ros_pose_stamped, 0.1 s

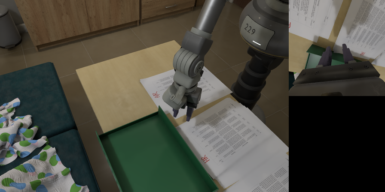R 580 142 818, -1 10 -99, -60 80 9, 36. Camera 918 489 1438, -31 -58 -75, -89 46 1
pose: {position: {x: 0.5795, y: 0.1420, z: 0.8177}, orientation: {x: -0.316, y: 0.948, z: 0.050, w: 0.009}}
gripper: {position: 0.0364}

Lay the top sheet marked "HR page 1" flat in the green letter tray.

pose: {position: {x: 0.5798, y: 0.1420, z: 0.8143}, orientation: {x: -0.316, y: 0.947, z: 0.050, w: 0.010}}
